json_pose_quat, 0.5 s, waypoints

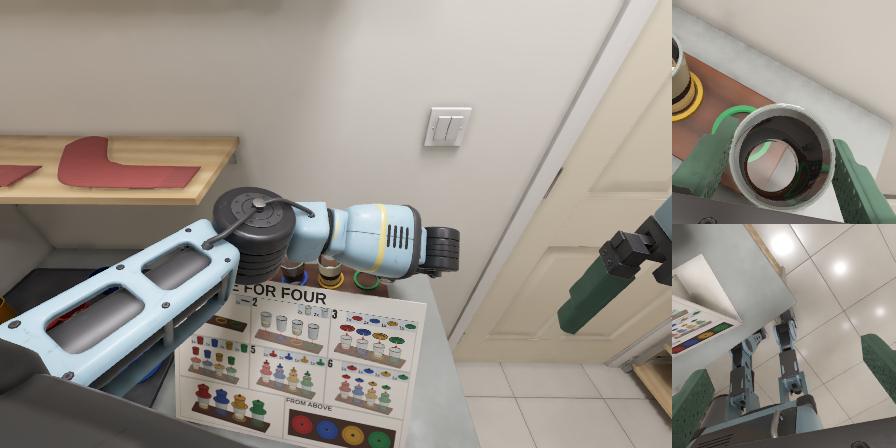R 300 -198 414, 0 0 -100, -14 -99 0, 110. L 617 15 131, 56 36 -74, 54 -84 -1, 66. Base. Head 15 40. Camera 134 22 621, 74 20 -64, 26 -97 0
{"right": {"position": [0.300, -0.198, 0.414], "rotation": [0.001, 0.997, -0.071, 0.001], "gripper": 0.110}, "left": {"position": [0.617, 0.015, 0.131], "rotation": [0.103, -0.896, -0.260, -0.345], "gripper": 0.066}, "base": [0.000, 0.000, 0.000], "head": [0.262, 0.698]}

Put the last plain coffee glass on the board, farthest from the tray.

{"left": {"position": [0.625, 0.005, 0.114], "rotation": [0.095, -0.901, -0.242, -0.348], "gripper": 0.056}, "head": [0.259, 0.698]}
